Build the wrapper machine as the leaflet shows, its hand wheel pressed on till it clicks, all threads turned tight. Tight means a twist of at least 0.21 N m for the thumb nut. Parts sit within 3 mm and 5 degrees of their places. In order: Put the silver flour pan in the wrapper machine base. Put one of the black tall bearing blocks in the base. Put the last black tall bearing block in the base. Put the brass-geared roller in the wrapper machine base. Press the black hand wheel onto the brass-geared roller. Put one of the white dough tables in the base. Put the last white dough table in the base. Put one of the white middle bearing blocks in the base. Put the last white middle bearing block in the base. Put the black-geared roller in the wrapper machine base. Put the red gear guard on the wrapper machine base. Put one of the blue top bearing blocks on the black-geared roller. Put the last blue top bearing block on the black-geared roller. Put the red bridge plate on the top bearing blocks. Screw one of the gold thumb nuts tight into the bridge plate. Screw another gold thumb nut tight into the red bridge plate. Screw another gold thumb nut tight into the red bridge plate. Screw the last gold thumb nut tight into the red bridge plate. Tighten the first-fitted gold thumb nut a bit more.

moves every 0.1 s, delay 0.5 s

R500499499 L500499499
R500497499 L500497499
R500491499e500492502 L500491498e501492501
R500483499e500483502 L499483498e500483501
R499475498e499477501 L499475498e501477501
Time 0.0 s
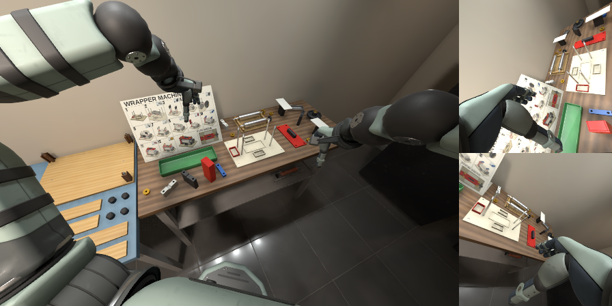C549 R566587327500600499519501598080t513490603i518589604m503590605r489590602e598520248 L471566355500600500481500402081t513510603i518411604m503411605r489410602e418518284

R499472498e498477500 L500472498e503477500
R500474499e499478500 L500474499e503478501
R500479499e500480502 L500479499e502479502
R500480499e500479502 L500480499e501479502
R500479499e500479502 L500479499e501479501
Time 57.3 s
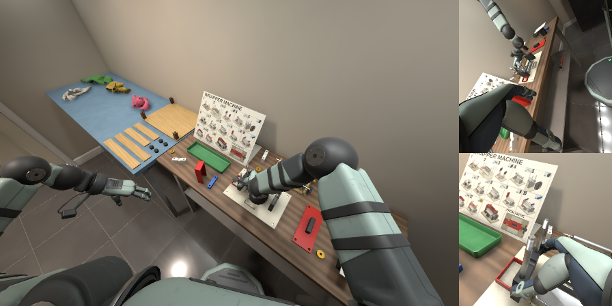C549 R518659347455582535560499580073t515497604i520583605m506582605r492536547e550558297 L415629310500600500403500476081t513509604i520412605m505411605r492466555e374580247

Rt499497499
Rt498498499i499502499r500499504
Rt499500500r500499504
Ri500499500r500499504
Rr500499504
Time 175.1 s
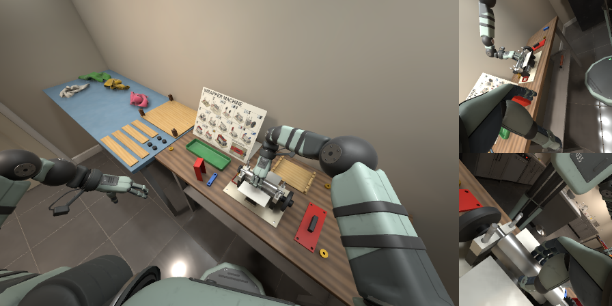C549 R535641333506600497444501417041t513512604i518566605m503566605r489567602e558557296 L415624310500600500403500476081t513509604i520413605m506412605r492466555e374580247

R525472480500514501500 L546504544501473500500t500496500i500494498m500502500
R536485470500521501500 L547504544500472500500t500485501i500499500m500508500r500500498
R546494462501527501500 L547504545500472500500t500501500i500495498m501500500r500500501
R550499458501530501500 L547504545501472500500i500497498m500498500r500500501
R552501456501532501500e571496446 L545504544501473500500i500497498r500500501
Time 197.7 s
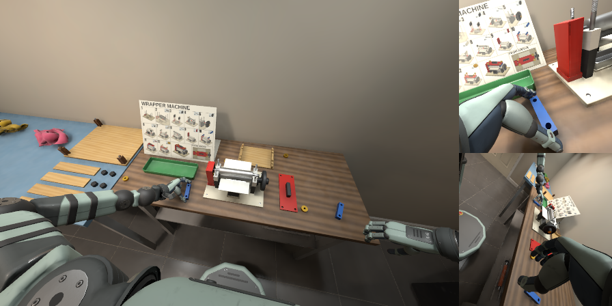C549 R605623272500600500419500559041t513512604i518566605m503566605r489567602e621581199 L450666338554584499497500400081t513511603i520411604m506410605r492466555e381581277

Lt500502500i499500500m499506500
hold
Lt499501501i500502501m499501501
Lt500487503i500509501m500507501r500500499
Lt500473503i500516501m500513500r500500497
Lt501464501i499519501m499519499
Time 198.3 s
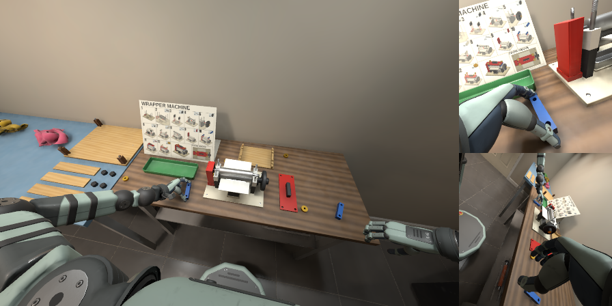C549 R605623272500600500419500559041t513512604i518566605m503566605r489567602e621581199 L450666338554584499497500400078t513506604i520416605m506415605r492466555e381581277

hold
L500499499t501465499i499520500m499519498r500500498
L500494499r500500498
L500485500r500500498
L500473500
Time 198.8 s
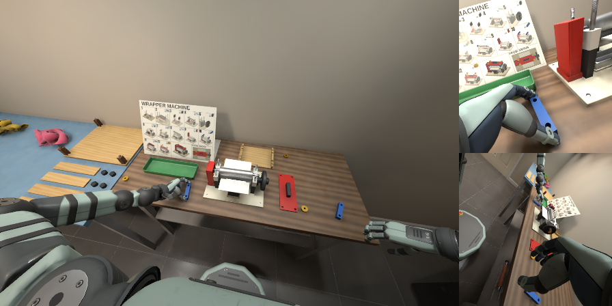C549 R605623272500600500419500559041t513512604i518566605m503566605r489567602e621581199 L450666338554584499497500400072t513503605i520419605m506418605r492466553e381581277

L499462499r500500498
L499454499
L500451499
L500450500500500499500r500499499
L501450500
L507455500
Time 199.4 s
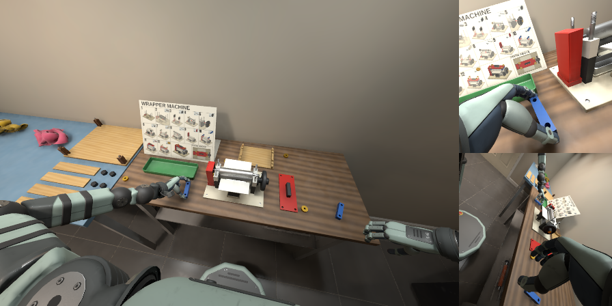C549 R605623271500600500419500559041t513512604i518566605m503566605r489567602e621581199 L450660338554584499497500400070t512502605i520419605m506419605r492466550e379579274

L516463501500501500500r500499499
L530474502500502500500
L545485504500503500500
L555492505500504500500e522490552
L558496505500504500500t502467500i499520501r500499499e530490556
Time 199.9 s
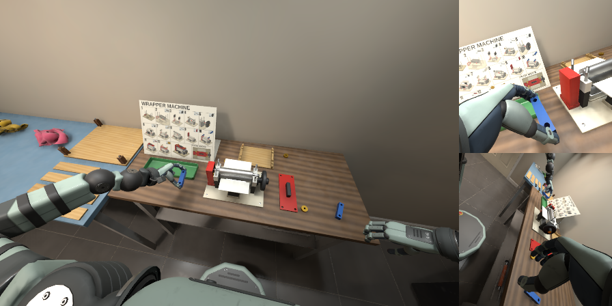C549 R605623272500600500419500559041t513512604i518566605m503566605r489567602e621581199 L450634338555584499498500400070t512502605i520419605m506419605r492466548e376576264

L560497504500504500500e536491554
L559496504500504500500e542491552
L559496504500503500500
L559496505501503500500
L559497505501504500500
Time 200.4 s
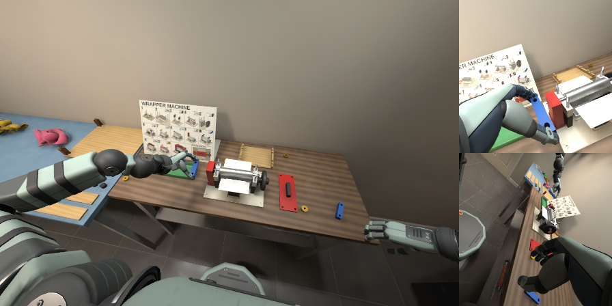C549 R605623272500600500419500559041t513512604i518566605m503566605r489567602e621581199 L468622339554584497493500400070t512502605i520419605m506419605r492465547e382571279

L559497504500504500500
L553499504500503500500e550499523
L545503503500503499500
L531507502
L516509500501501500500
